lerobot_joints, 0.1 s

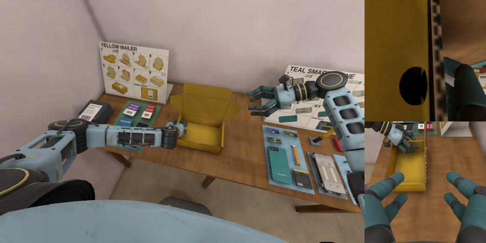R joints 48 42 -34 72 106 -87 16, 556 -191 217, 1 82 -58, 100 -2 0, 60, tips 18 -38 131, 19 38 131, -19 39 131, -19 -37 131. L joints 47 39 -89 108 2 -71 -1, 506 119 28, 71 3 -70, -3 100 1, 3, tips 19 5 128, 19 -14 127, -19 -14 128, -19 5 129. Torso joints 742. Base. Head 12 55. Camera 130 15 628, 56 12 -82, 21 -98 0
{"right_j1.pos": 48.4, "right_j2.pos": 41.7, "right_j3.pos": -33.8, "right_j4.pos": 71.8, "right_j5.pos": 106.2, "right_j6.pos": -87.1, "right_j7.pos": 16.3, "right_grip.pos": 54, "right_thumb_x.pos": 18.4, "right_thumb_y.pos": -37.9, "right_thumb_z.pos": 130.8, "right_index_x.pos": 18.6, "right_index_y.pos": 38.3, "right_index_z.pos": 131.0, "right_middle_x.pos": -18.6, "right_middle_y.pos": 38.8, "right_middle_z.pos": 130.8, "right_ring_x.pos": -18.6, "right_ring_y.pos": -37.5, "right_ring_z.pos": 130.7, "left_j1.pos": 47.2, "left_j2.pos": 39.2, "left_j3.pos": -88.9, "left_j4.pos": 108.3, "left_j5.pos": 2.0, "left_j6.pos": -70.6, "left_j7.pos": -0.8, "left_grip.pos": 3, "left_thumb_x.pos": 18.7, "left_thumb_y.pos": 5.2, "left_thumb_z.pos": 127.8, "left_index_x.pos": 18.6, "left_index_y.pos": -13.8, "left_index_z.pos": 127.0, "left_middle_x.pos": -18.6, "left_middle_y.pos": -14.3, "left_middle_z.pos": 128.2, "left_ring_x.pos": -18.6, "left_ring_y.pos": 4.6, "left_ring_z.pos": 128.7, "t1.pos": 742.1, "forward.pos": 0.0, "left.pos": 0.0, "turn_left.pos": 0.0, "pan.pos": 12.0, "tilt.pos": 55.0}

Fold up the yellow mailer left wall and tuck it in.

{"right_j1.pos": 48.4, "right_j2.pos": 41.7, "right_j3.pos": -33.9, "right_j4.pos": 72.7, "right_j5.pos": 106.0, "right_j6.pos": -86.7, "right_j7.pos": 17.1, "right_grip.pos": 54, "right_thumb_x.pos": 18.4, "right_thumb_y.pos": -37.6, "right_thumb_z.pos": 130.8, "right_index_x.pos": 18.6, "right_index_y.pos": 38.0, "right_index_z.pos": 131.0, "right_middle_x.pos": -18.6, "right_middle_y.pos": 38.9, "right_middle_z.pos": 130.8, "right_ring_x.pos": -18.6, "right_ring_y.pos": -38.0, "right_ring_z.pos": 130.8, "left_j1.pos": 46.6, "left_j2.pos": 39.8, "left_j3.pos": -89.2, "left_j4.pos": 108.1, "left_j5.pos": -0.1, "left_j6.pos": -69.7, "left_j7.pos": 0.5, "left_grip.pos": 0, "left_thumb_x.pos": 18.7, "left_thumb_y.pos": -14.8, "left_thumb_z.pos": 114.7, "left_index_x.pos": 18.6, "left_index_y.pos": 10.2, "left_index_z.pos": 114.0, "left_middle_x.pos": -18.6, "left_middle_y.pos": 17.5, "left_middle_z.pos": 107.4, "left_ring_x.pos": -18.6, "left_ring_y.pos": -28.1, "left_ring_z.pos": 102.6, "t1.pos": 741.7, "forward.pos": 12.3, "left.pos": -0.3, "turn_left.pos": -0.1, "pan.pos": 11.9, "tilt.pos": 55.0}
